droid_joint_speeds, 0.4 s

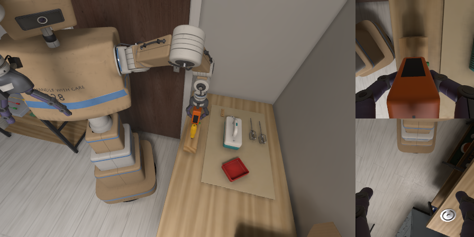R joints 155 -13 -107 72 -85 69 78, 284 -12 471, 0 0 -100, 0 100 0, 126, tips 0 -74 146, 0 74 147. L joints 128 24 108 131 43 5 3, 137 536 162, 0 1 -100, 42 91 0, 36, tips 0 26 145, 0 -27 146. Torso joints 551. Base. Camera 650 305 838, -60 15 -78, 21 98 3

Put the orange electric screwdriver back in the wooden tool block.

[0.00, 0.00, 0.00, 0.00, 0.00, 0.00, 0.00, 0.00, 0.000, 0.000, 0.000, 0.000, 0.000, 0.000, 0.00, 0.00, 0.00, 0.00, 0.00, 0.00, 0.00, 0.59, 0.000, 0.040, 0.003, 0.000, -0.048, 0.006, 0.000, 0.000, 0.000, 0.000]
